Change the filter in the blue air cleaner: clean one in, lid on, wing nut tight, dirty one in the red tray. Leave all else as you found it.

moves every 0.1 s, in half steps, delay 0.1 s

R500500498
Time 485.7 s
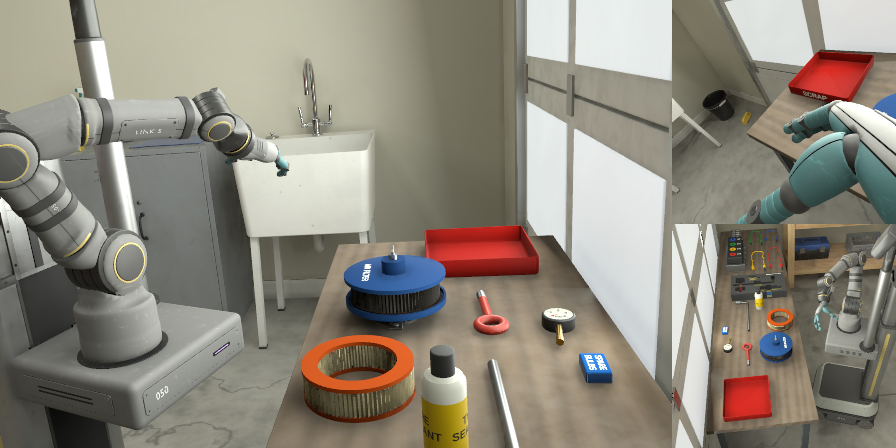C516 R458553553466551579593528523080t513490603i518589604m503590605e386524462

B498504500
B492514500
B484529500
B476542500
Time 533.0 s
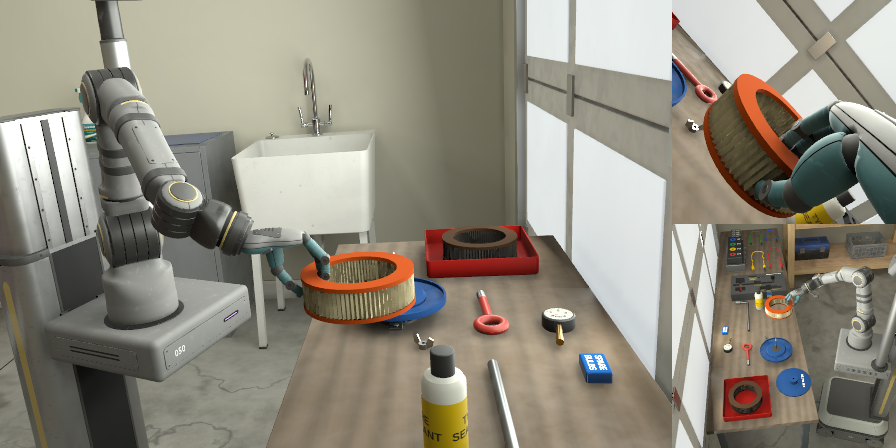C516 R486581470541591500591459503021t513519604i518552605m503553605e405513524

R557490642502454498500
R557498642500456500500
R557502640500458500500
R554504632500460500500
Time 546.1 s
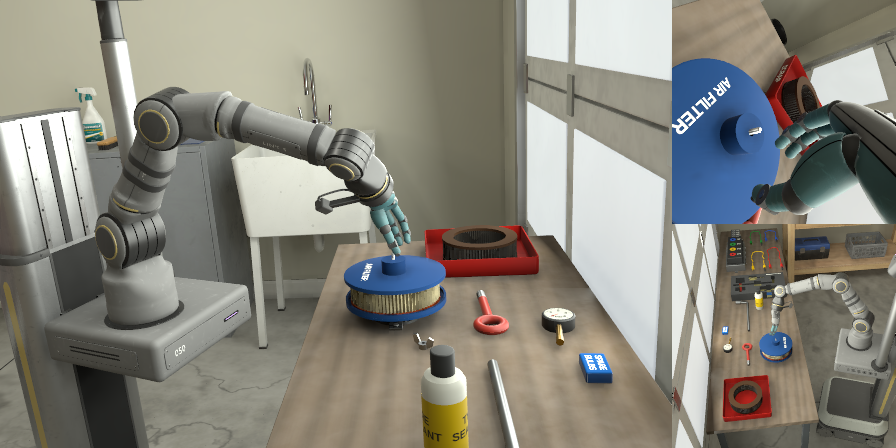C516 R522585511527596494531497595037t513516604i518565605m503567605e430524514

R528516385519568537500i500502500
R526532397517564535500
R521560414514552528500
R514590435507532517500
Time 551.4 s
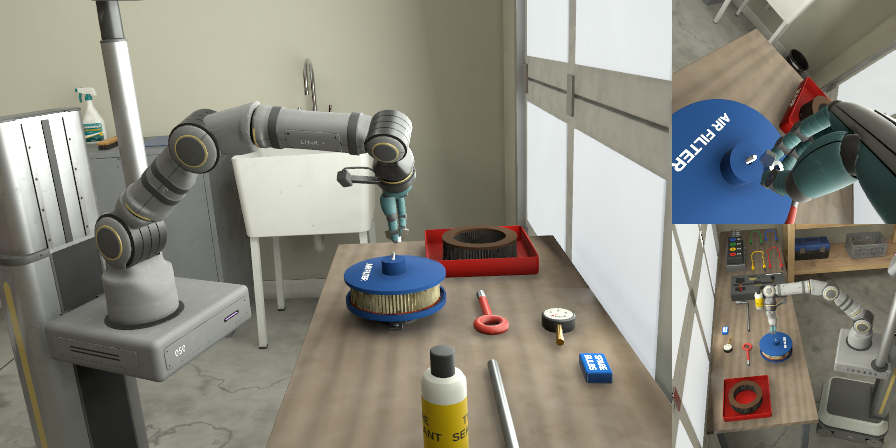C516 R520583520500600499516501599008t512529604i518549605m503550605e443534513

hold
R498500502502498500500
hold
hold
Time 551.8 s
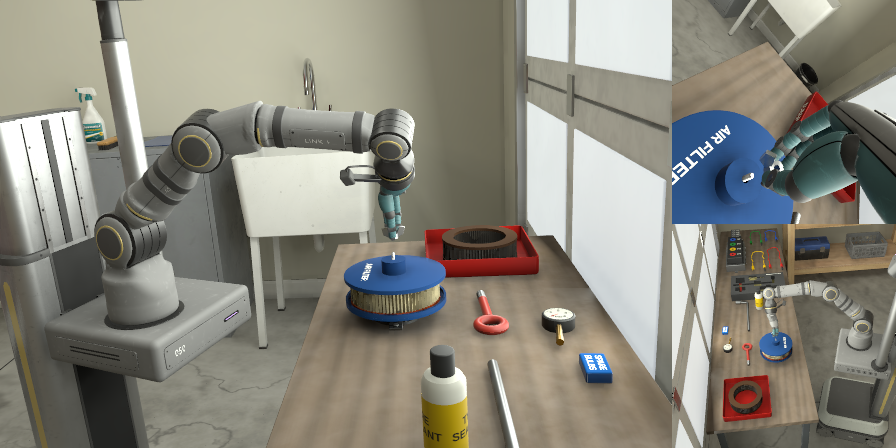C516 R519583523500600499510501600008t512529604i518549605m503550605e443534514

R498514500
R496528499
R494536499
R496532497
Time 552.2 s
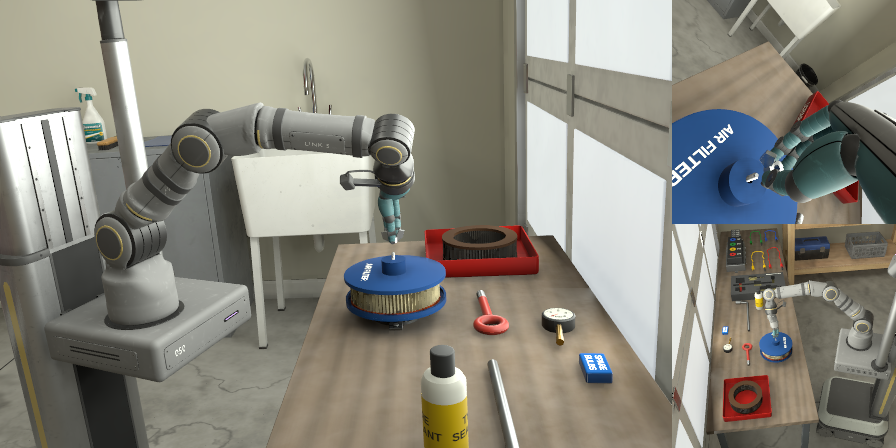C516 R519585523500600500510500600008t512529604i518549605m503550605e443534514

R496528497
R498524498
hold
hold
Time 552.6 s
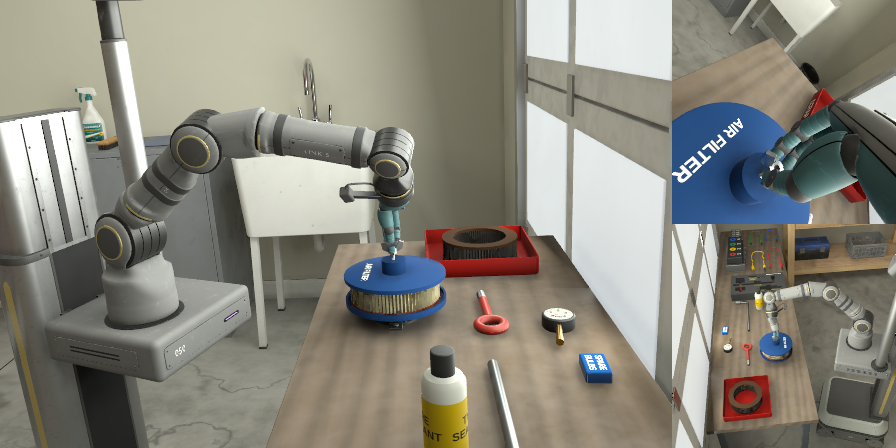C516 R518590523500600500510500600008t512529604i518549605m503550605e443534513

hold
hold
R500502500
R500504500t501508497i499495498
R500506500t500503499i500498499m500499499
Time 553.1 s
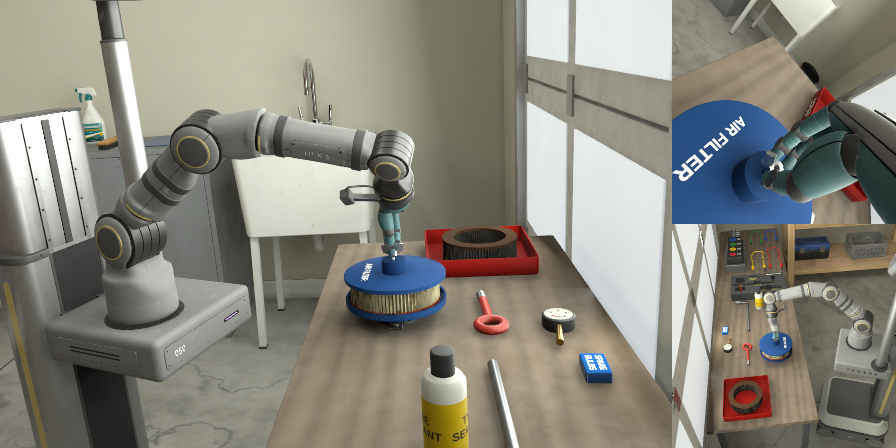C516 R518591523500600500510500600008t512529604i518549605m503550605e443534513

Rt500499500i500501500m500501500
Rt500499500i500502500m500502500
Rt500499500i500502500m500502500
Rt500498500i500502500m500503500
Rt500495500i500506500m500505500
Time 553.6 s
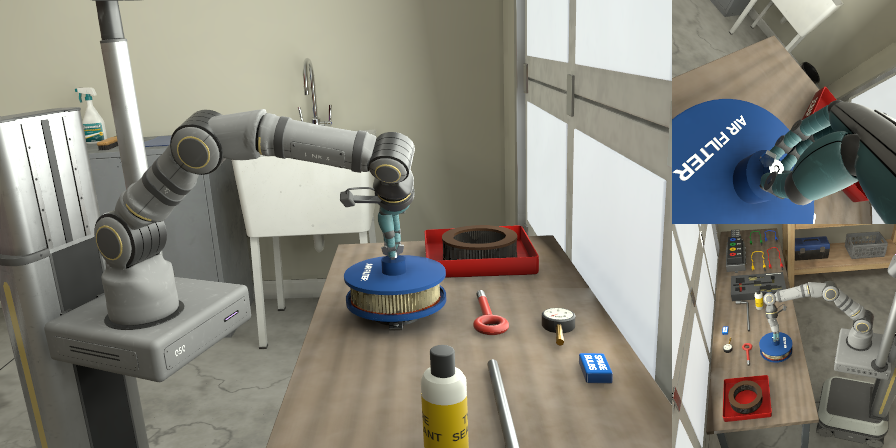C516 R518591523500600500510500600012t512527604i518551605m503552605e443534513

Rt501489500i500511500m500510500
Rt501487500i500514500m501513500
Rm501510500
hold
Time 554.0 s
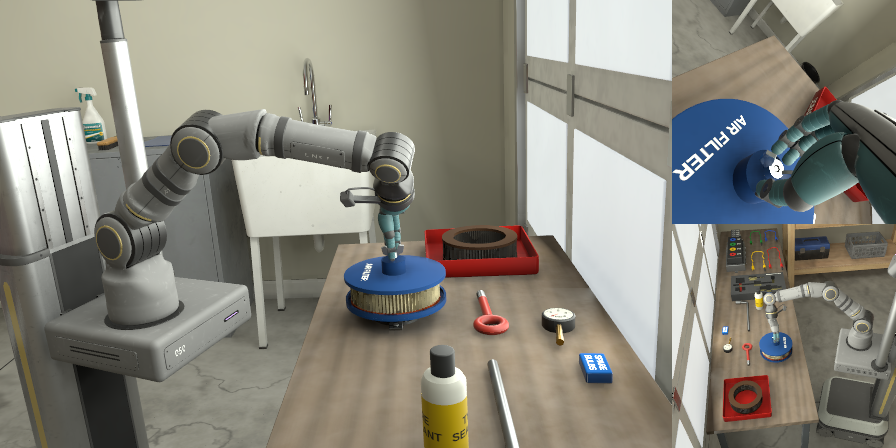C516 R518591523500600500510500600031t512517605i518561605m503561605e443534513

hold
hold
hold
R498498502t500498500i500502500m500502500
R494498511t500492500i500508500m500507500
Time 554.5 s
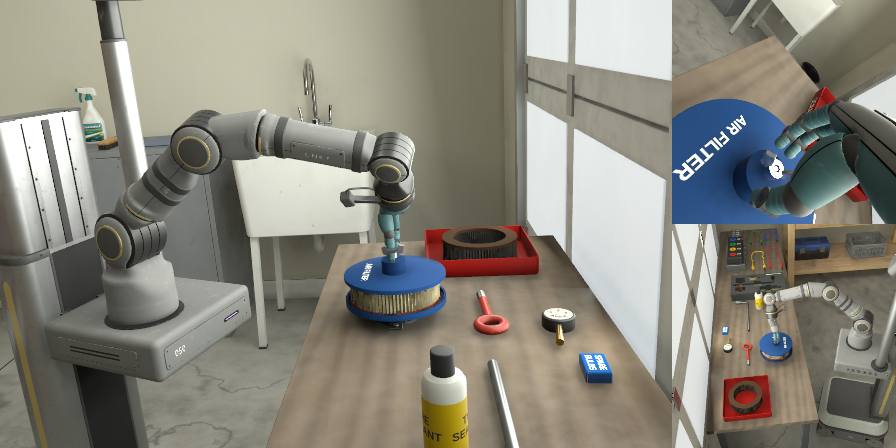C516 R518591523500600500510500600042t512512604i518567605m503567605e443534513

R490496523t500493500m500507500
R489494533
R486494536
R486496536
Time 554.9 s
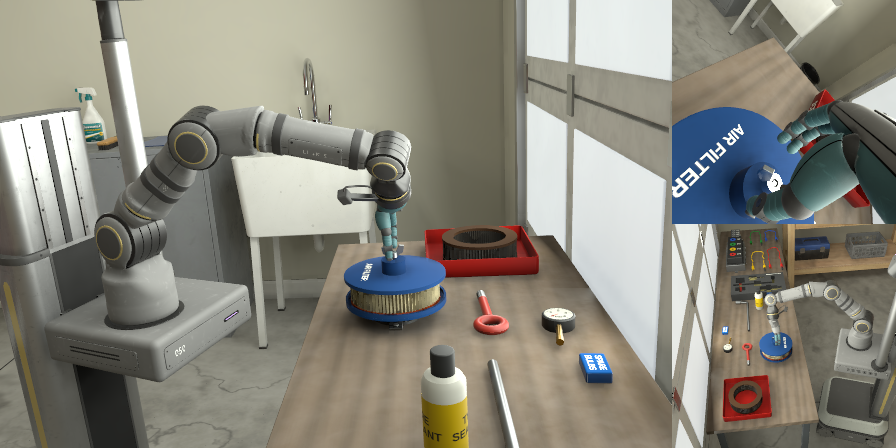C516 R517591527500600500510500600056t512505604i518574605m503574605e442533514

R490498537
R496498536
R503498535
R509498532t501503500
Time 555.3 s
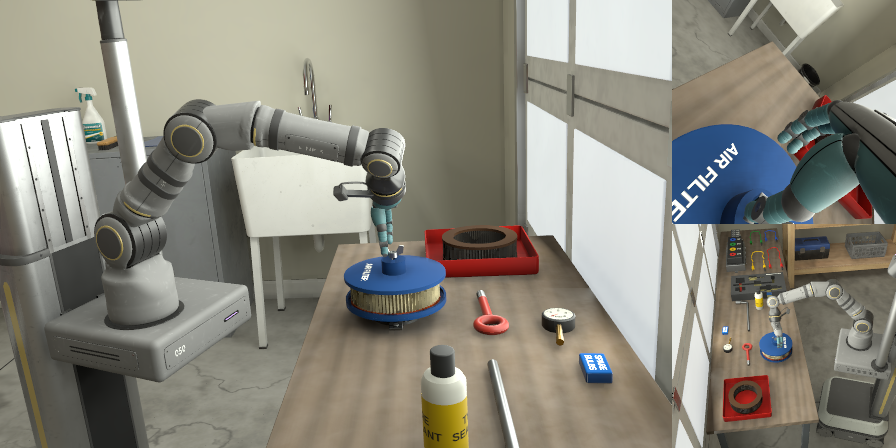C516 R516591532500600500510500600060t512501604i518574605m503574605e440530516

R516500527t501505500
R523500520
R530500513500502500500t500506501
R532500503t499506501
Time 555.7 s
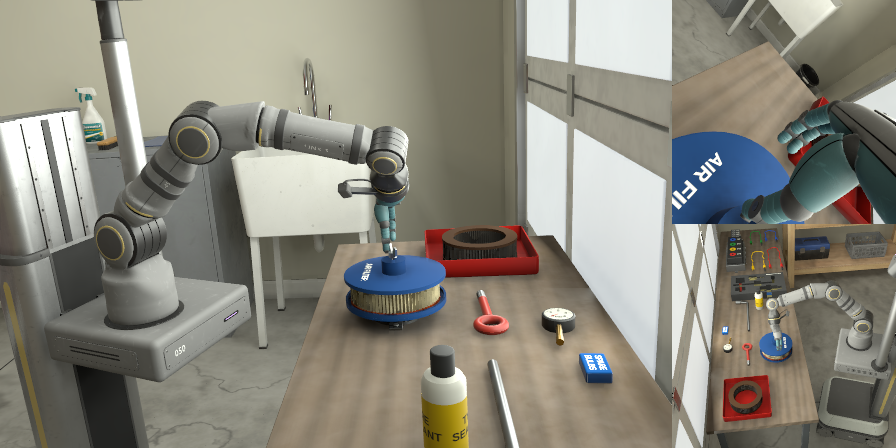C516 R518591536500600500510500600059t515502604i518574605m503574605e442531517

R531500495t497505501
R527500484
R522500475t495502500
R515500470t495500499
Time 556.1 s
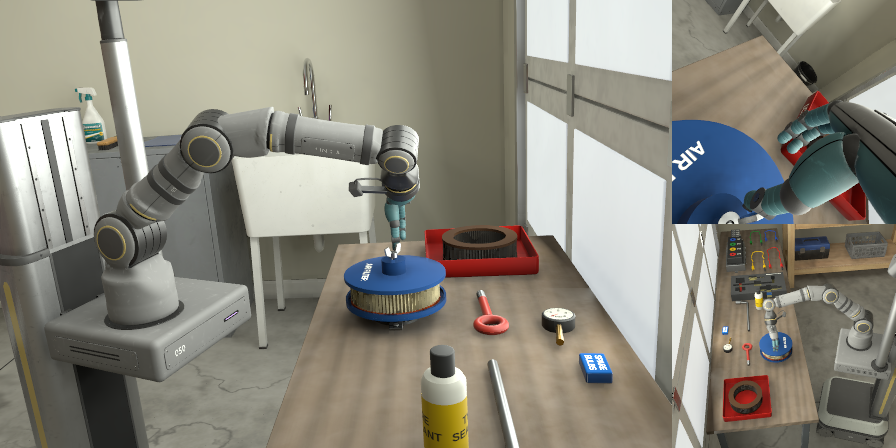C516 R523591536500600500511500599053t515508605i518574605m503574605e446535517

R507500467t495498499
R497500467t496496499
R487500468t497494499
R478500472t499494499
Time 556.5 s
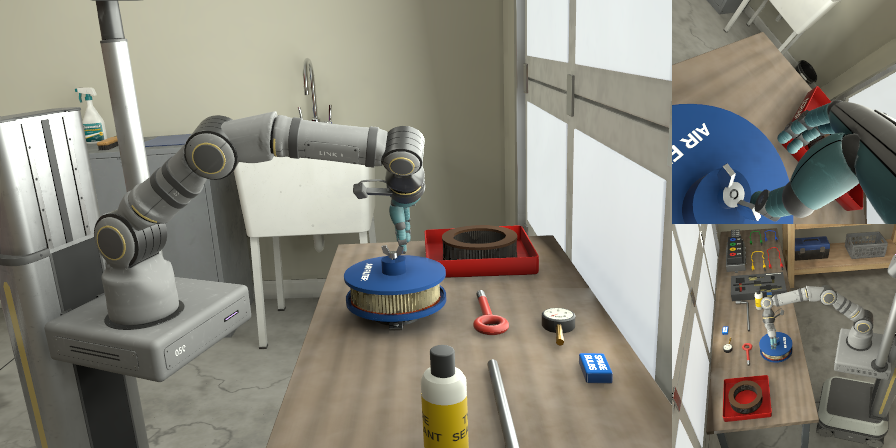C516 R524591531500600500511500599052t511510604i518574605m503574605e447537516

R473500480t500493500
R469500489t501494500e475470504
R468500499t502494500e474468508
R468498509t504496500e474468510
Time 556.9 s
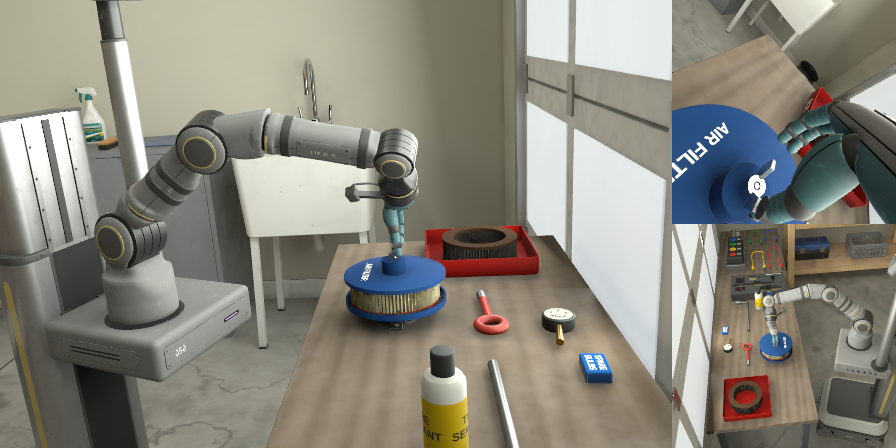C516 R520591528500600500511500599057t509505604i518574605m503574605e445535515

R473498516500502500500t505497500
R480498523t506499500
R487500528t506501501
R497498532t506502501
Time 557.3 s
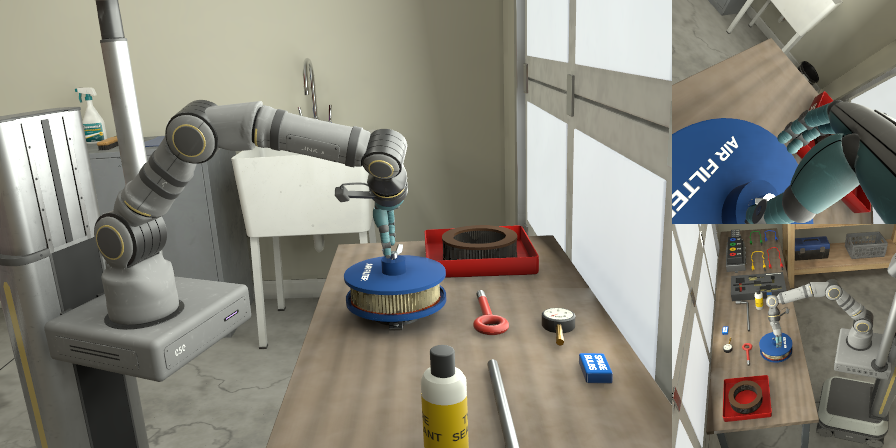C516 R517591531500600499511501599061t510500604i518574605m503574605e441530516

R505498533t505503501
R513498530t504506501
R522500526t503507501
R528500516t501508500
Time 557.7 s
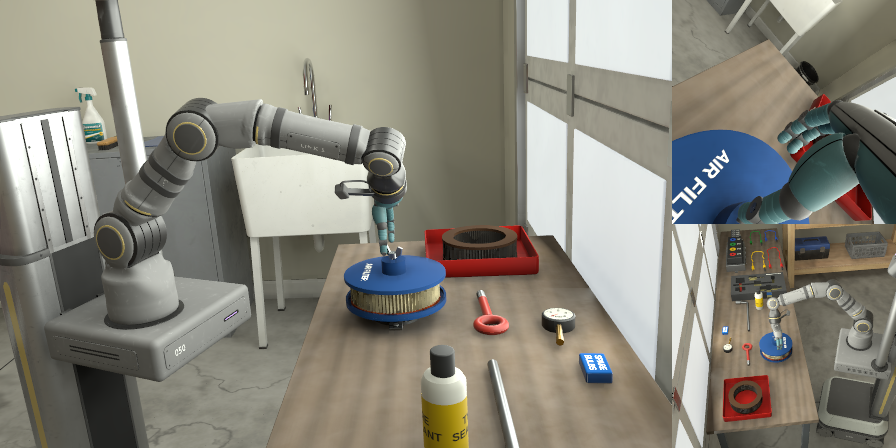C516 R517591535500600499511501599062t516499604i518574605m503574605e441529518

R531500509t499509500
R533498497t497508500
R530500488t495506500
R525500480t494503500
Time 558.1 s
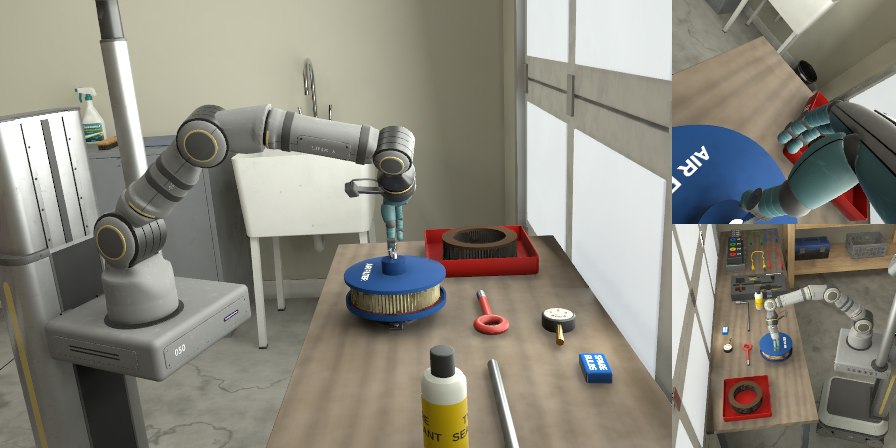C516 R522591536500600500512500599054t518507604i518574605m503574605e444533518

R518500473t493501500
R507500467t494499500
R499500465t495497500
R489500468500502500500t496495500
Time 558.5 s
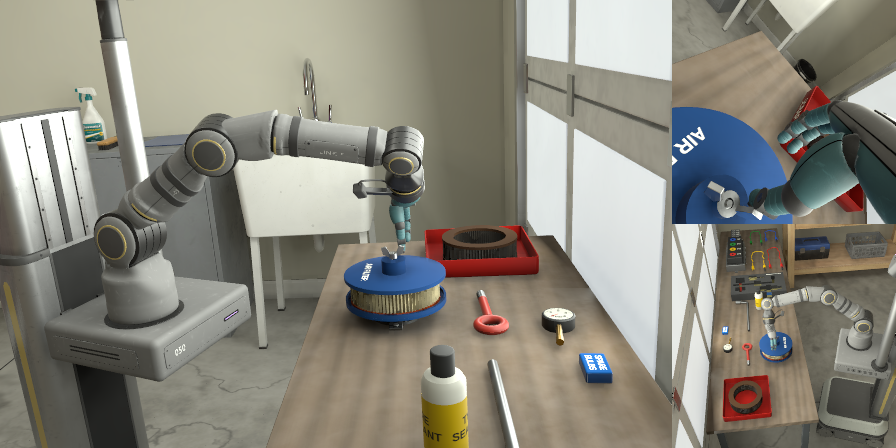C516 R524591533500600499512501599051t513511605i518574605m503574605e447537517

R482500473t497494500
R475500480t499493499
R470500485t501493499
R468498495t502493499
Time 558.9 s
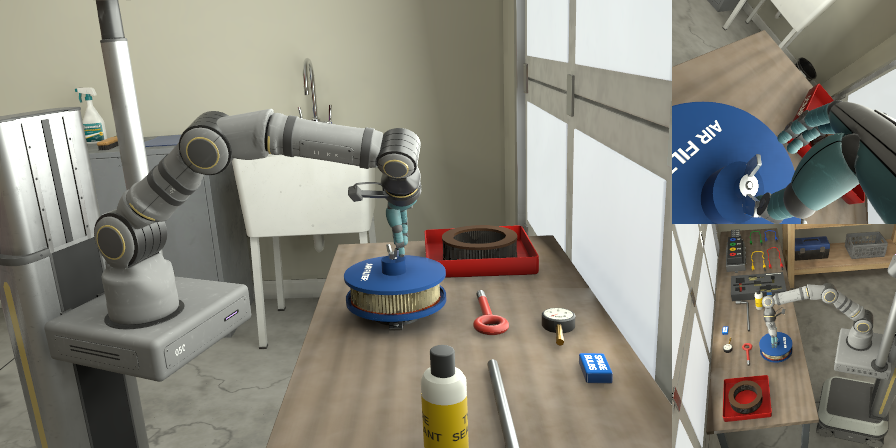C516 R522591529500600499512501599054t508507604i518574605m503574605e446535516

R469498503t504494500
R472498514
R475500520t506497501
R483500518t506500501
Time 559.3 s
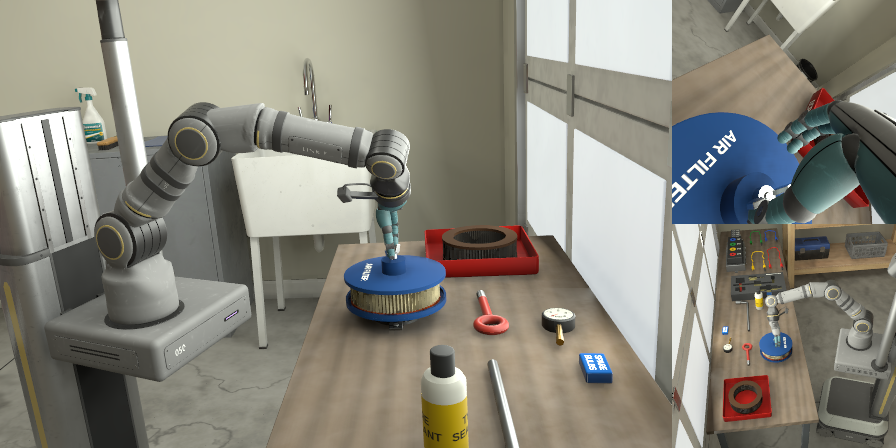C516 R518591529500600499512501599060t508501604i518574605m503574605e442531516

Rt507502501
Rt506504501
Rt505505500
Rt503506500
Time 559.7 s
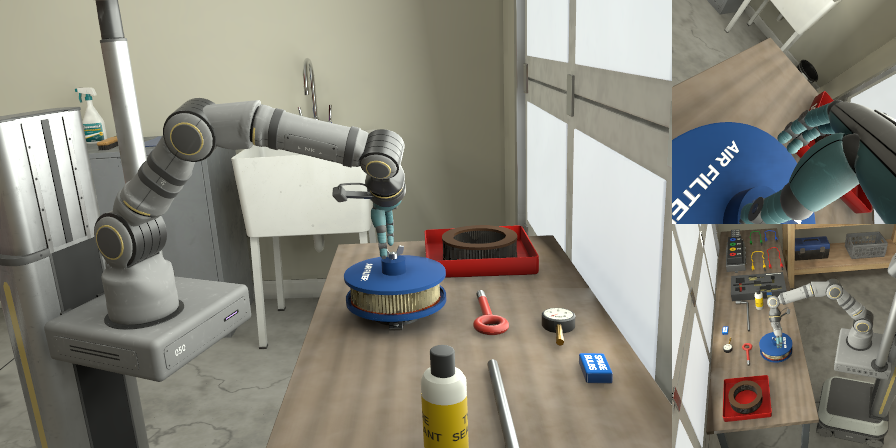C516 R516591531500600499512501599062t514499604i518574605m503574605e440529516

Rt502507500
hold
Rt501506500
hold
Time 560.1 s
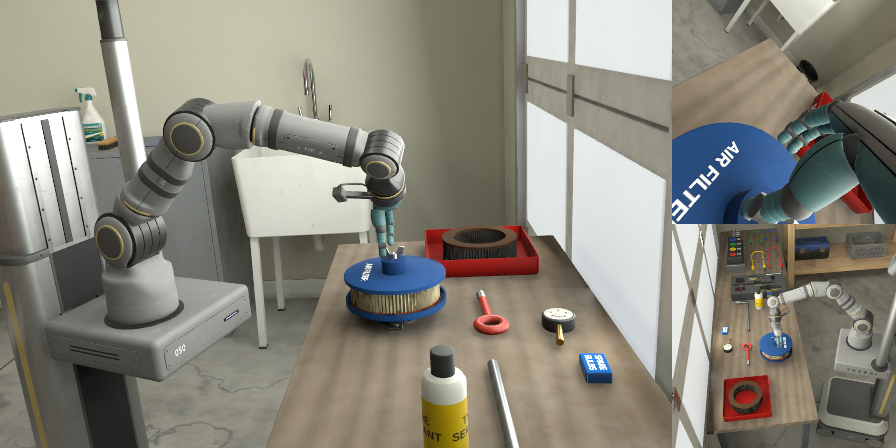C516 R516591531500600499512501599059t515503604i518574605m503574605e440529516

R499498508t500505500
R500498516t500505500
R504498525t499505501
R510498528
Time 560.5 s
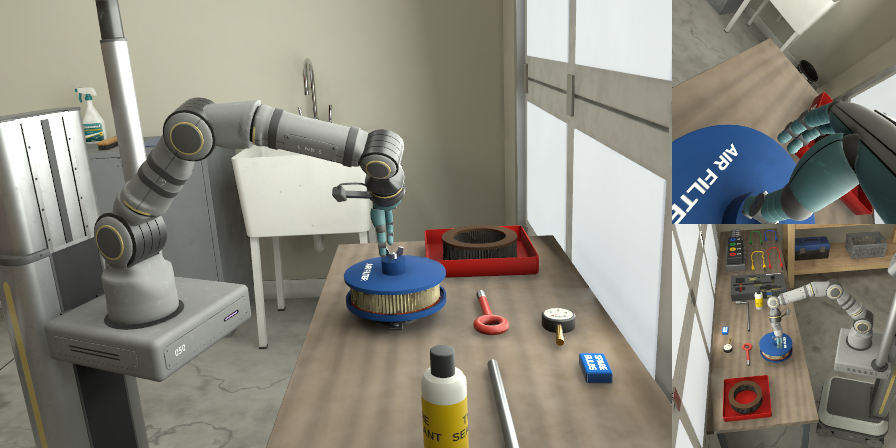C516 R516591532500600500512500599057t514504604i518574605m503574605e440529517

R518498525
R525500520t499505500
R529500511t498504500
R532500503
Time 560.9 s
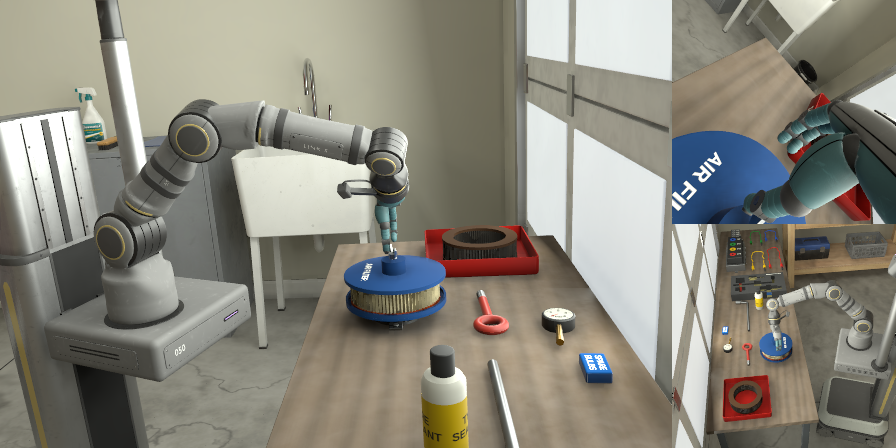C516 R519591536500600499512501599055t515507605i518574605m503574605e442530518

R530500490500502500500t497502500
R527500484t496501500
R522500477t496499499
R515500470t495498499
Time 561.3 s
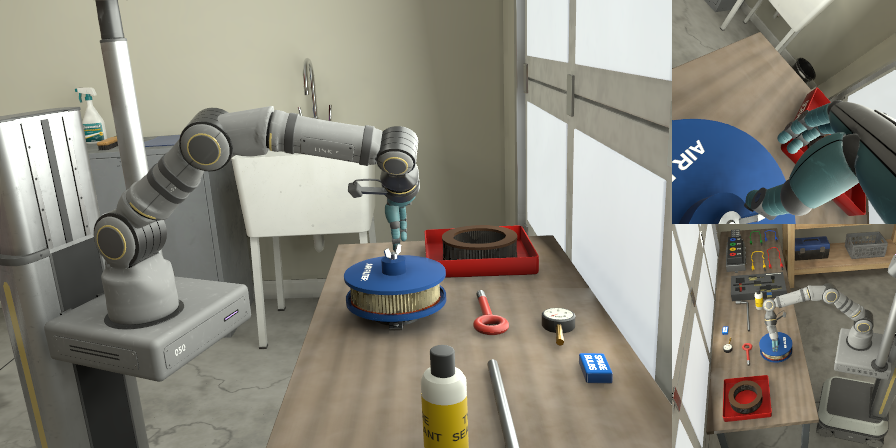C516 R523591536500600499513501599052t514509605i518574605m503574605e446534518

R507500467t496497499
R497500465t496496500
R487500470t497495500
R480500475t499494500
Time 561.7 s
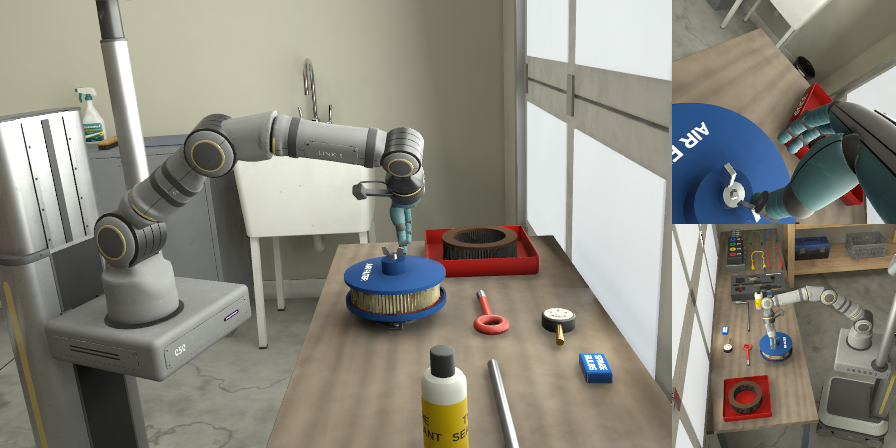C516 R524591531500600499513501599053t511509604i518574605m503574605e447537516

R473500482t500494500
R469500489t502494500
R468498499t503494500
R469498507
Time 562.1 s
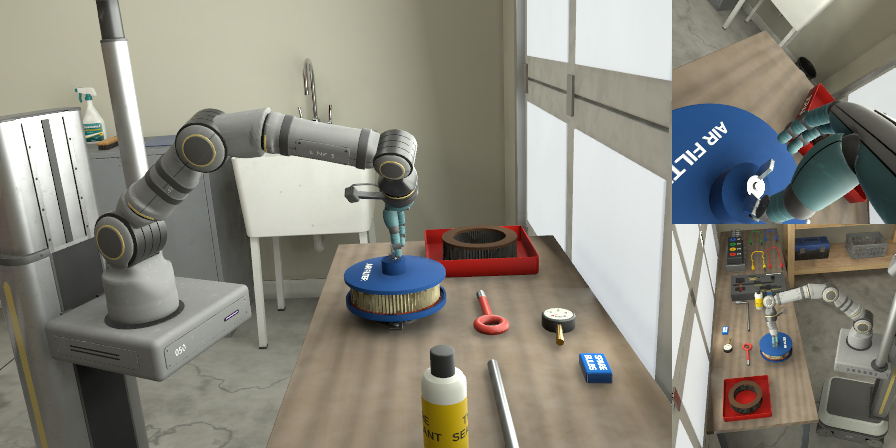C516 R521592529500600499513501599056t509505604i518574605m503574605e444534515

R471498516500502500500t505496500
R478500523t506498500
R487500528t506501500
R497498532t506503500
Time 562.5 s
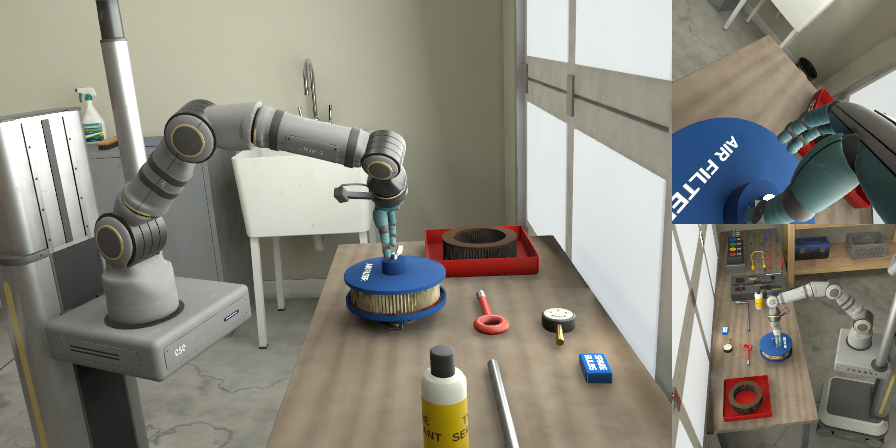C516 R517591531500600499514501599063t510499604i518574605m503574605e441530516

R505498531t505505500
R514498528t504506500
R523498524t502506500
R528500516t500506500
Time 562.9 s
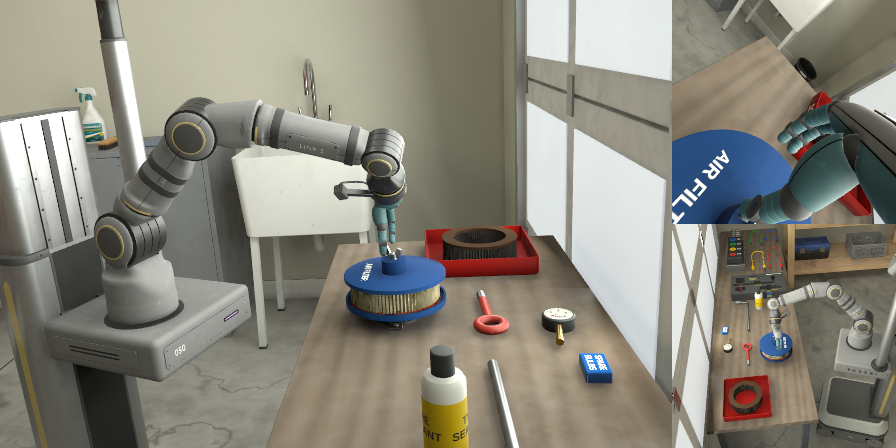C516 R517591535500600499514501599060t516501604i518574605m503574605e440529517

R531500507t498505500
R531500497t497505500
R528500486t496504501
R524500477t495502501
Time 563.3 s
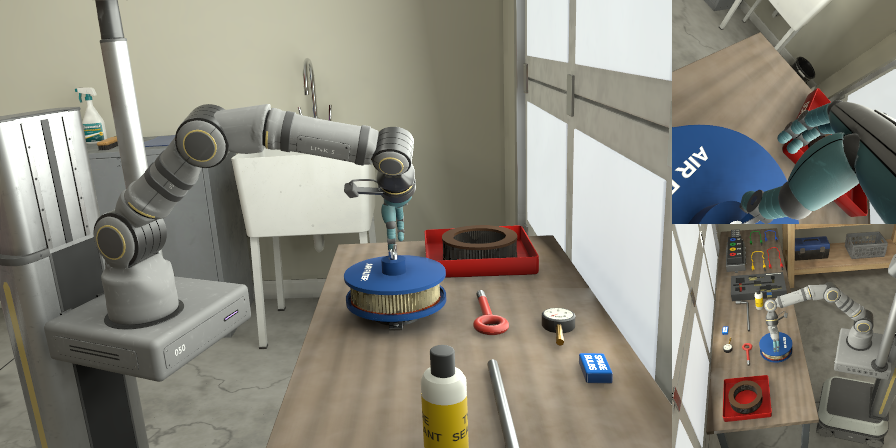C516 R522591537500600499514501599055t518506604i518574605m503574605e444533518

R516500472t494501500
R509500467t493499500
R501500466
R491500466t495496500
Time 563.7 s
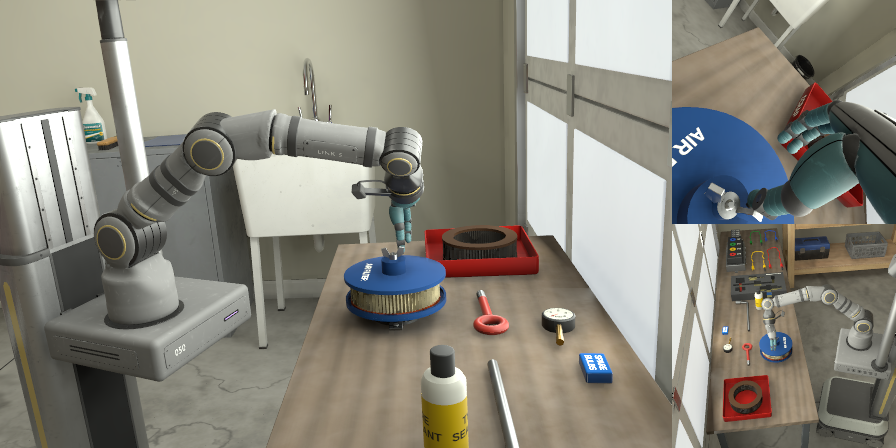C516 R525591533500600499514501599052t513510605i518574605m503574605e447536517

R482500471502502500500t497495499
R475500478t499494499
R470500487t501493499
R468500497500500500500t502493500
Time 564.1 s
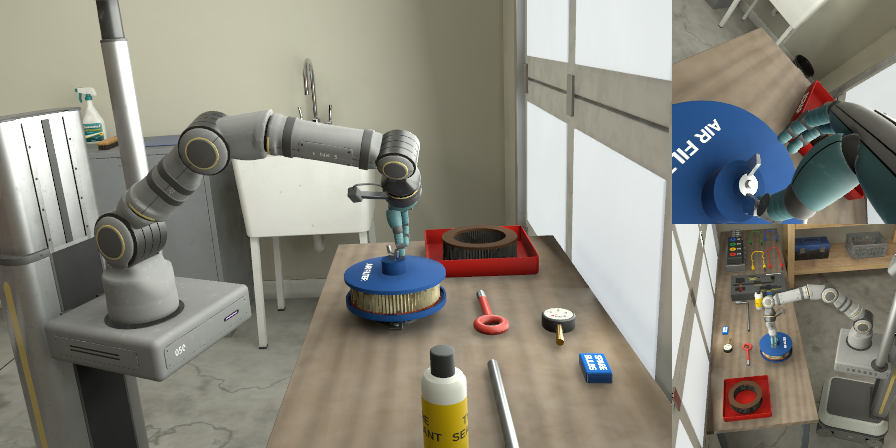C516 R522592529500600500515500599054t508507604i518574605m503574605e445535515

R469500505t503494500
R472500514t505496500
R483498516500520500500
R500498516500552500500t507500501
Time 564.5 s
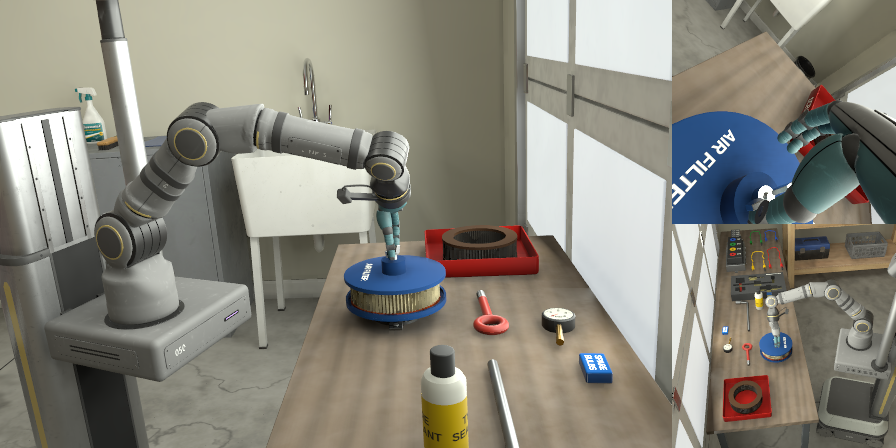C516 R518592530500600500515500599060t508501604i518574605m503574605e442531515

R514496512500580500500t507501501
R523498508500596500500t507503501
R526498502500602498500t506505501
R529498498500606498500t506506501
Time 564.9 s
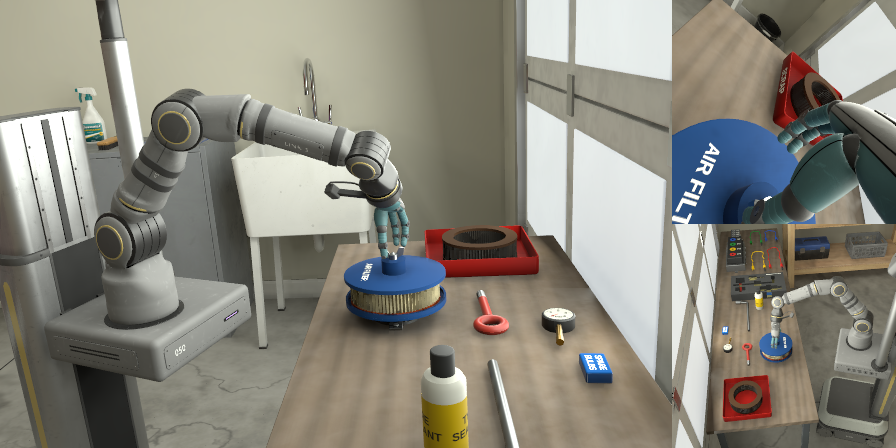C516 R520592531500600499552501586063t511498604i518574605m503574605e435525518

R527496496500606498500t506508501
R527496494502606498500t506510501
R526498492502606498500t507511501
R526498490502606498500t508513501
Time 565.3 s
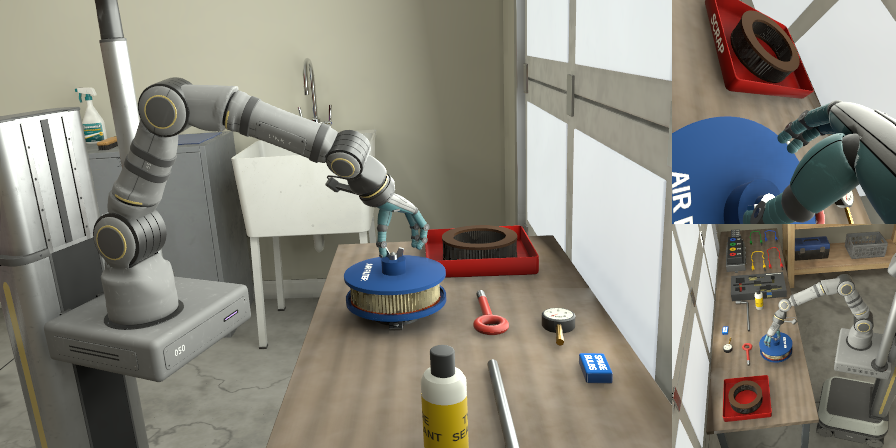C516 R524592529499600499589501545064t510497604i518574605m503574605e429520524

R526498490500600498500t509514501
R526496490501590496500t510516501
R526496492499574496500t511517500
R527496494499558496500t512519500
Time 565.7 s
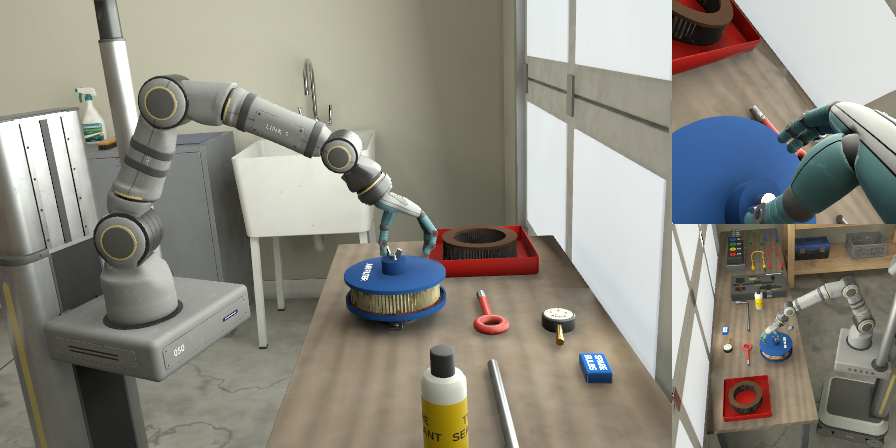C516 R526592526499600500600501494064t509497604i518574605m503574605e428518532

R527496494498546498500t512520500
R524496488498538498500t510519499
R523496485500536498500t509519499
R523496481500534498500t508520499
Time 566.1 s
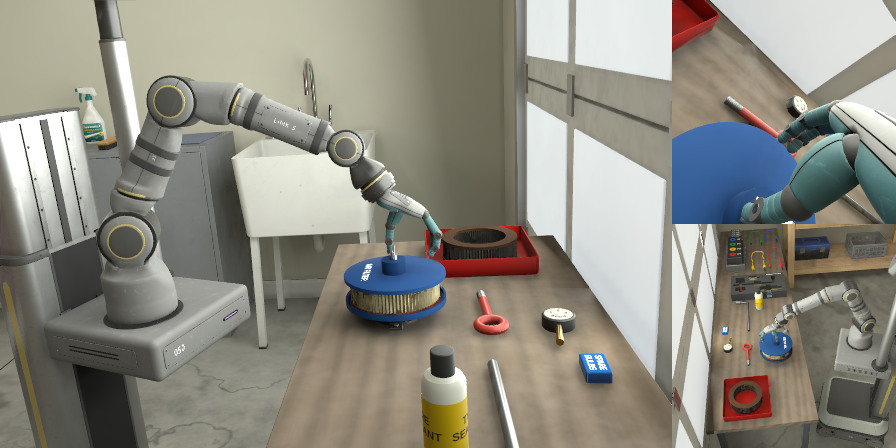C516 R528592524499600500595501470062t514500604i518574605m503574605e429519538

R521496485500528498500t507522499
R518496489t507523499
Rt506525498
Rt506526498
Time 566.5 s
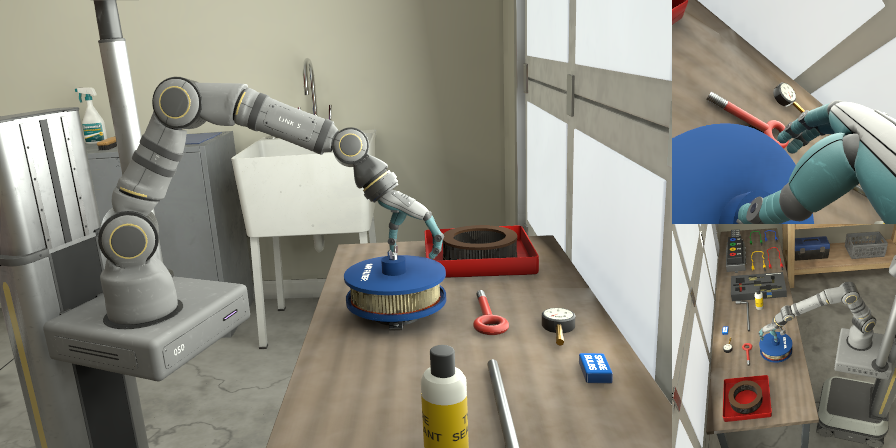C516 R529592522499600500591501458063t515498604i518574605m503574605e431520541

Rt505528498
Rt505529497
R513496496t505530497
R500498498t504531496
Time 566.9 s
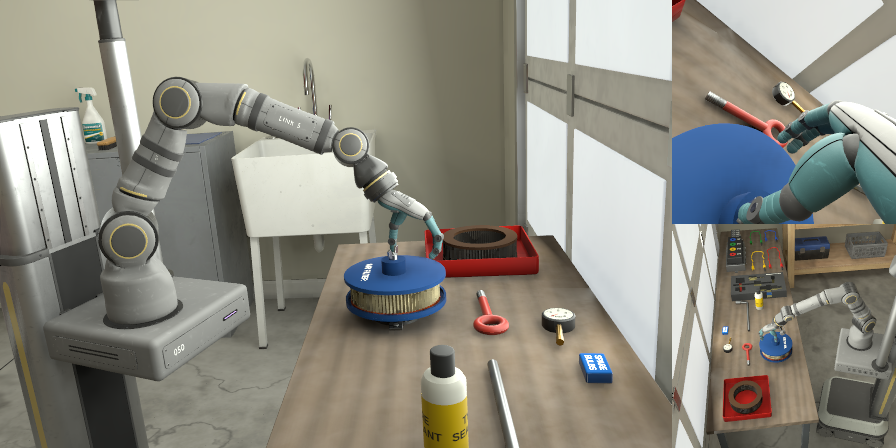C516 R529592522499600500590501457063t515499604i518574605m503574605e431520541

R490494500t504526498i500505500m500505500
R488474500t503520502i500510500m500511500
R490446500501502496500t503511503i500513499m500515500
R486408500500502490500t501506503i500510499
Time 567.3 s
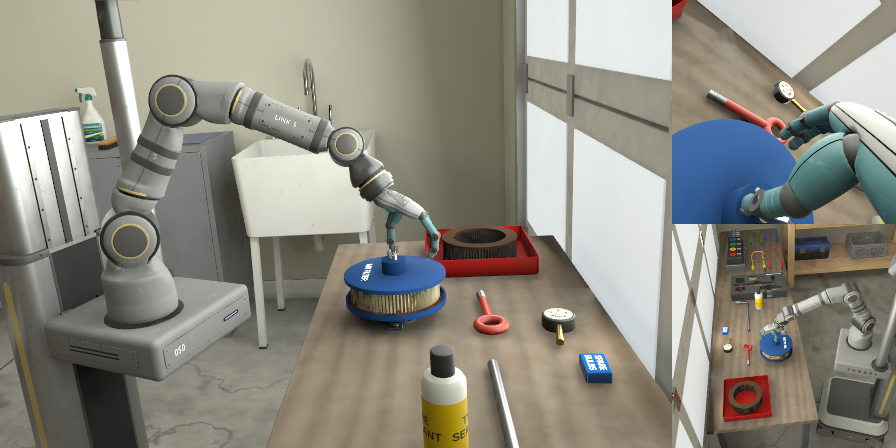C516 R527591523500600500590500457064t517505605i518582606m503581606e429519541

R475382502499500480500t499502502
R461374504497500469500t497491499
R451380504496500463500t496483497
R453398503496500463500t497484496
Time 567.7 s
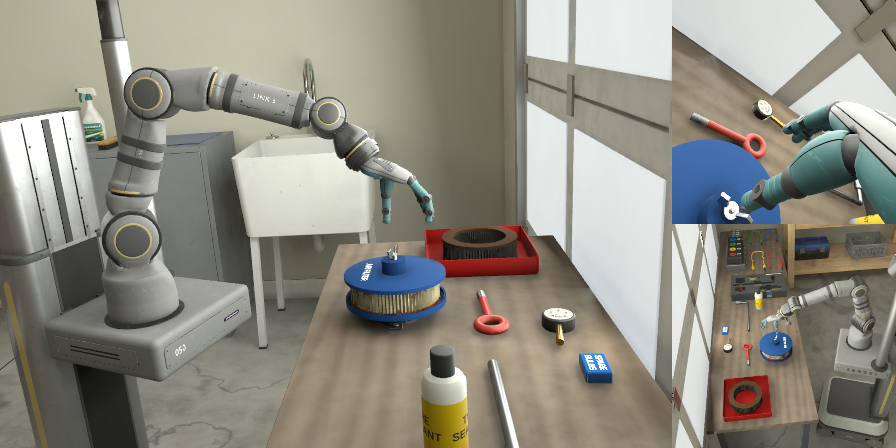C516 R523573523511599499590489457072t516504607i518588605m503590605e419515539

R461422502497500469500t498489497
R478452501499500480500t499494498
R490476500
hold
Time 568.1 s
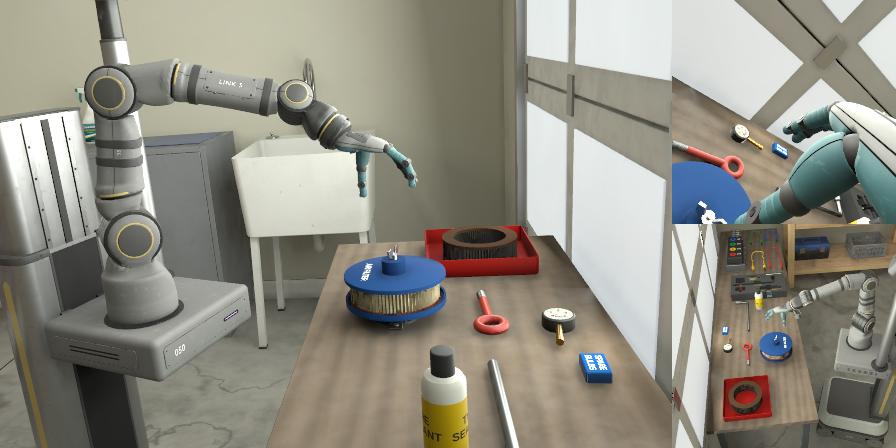C516 R518561524527596497586474457080t513490603i518588605m503590605e404512534

hold
hold
hold
hold
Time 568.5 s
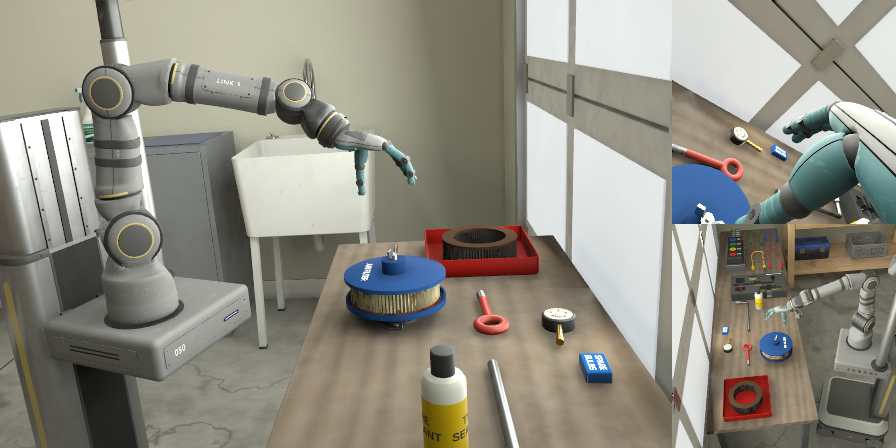C516 R518561524528596497586474457080t513490603i518588605m503590605e403511533

hold
hold
hold
hold
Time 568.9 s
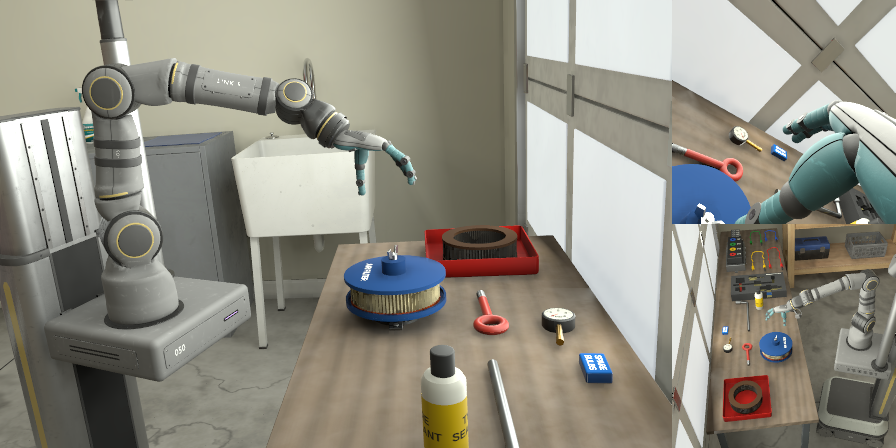C516 R518561524528596497586474457080t513490603i518588605m503590605e404511533

hold
hold
hold
hold
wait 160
done
